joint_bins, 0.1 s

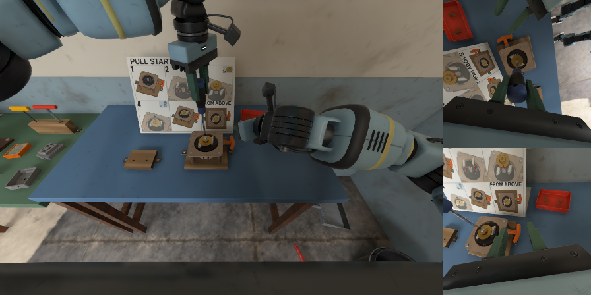R joints 105 37 -78 122 -145 75 66, 563 -71 156, 74 28 -62, 35 -94 0, 40. L joints 141 12 -96 68 110 -97 115, 573 57 265, 0 0 -100, -86 51 0, 33. Torso joints 376. Base. Head 0 50. Camera 202 0 473, 64 0 -76, 0 -100 0

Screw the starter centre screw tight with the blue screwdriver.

128 128 128 128 128 128 128 93 129 128 126 128 130 129 155 55 128 128 128 128 128 128
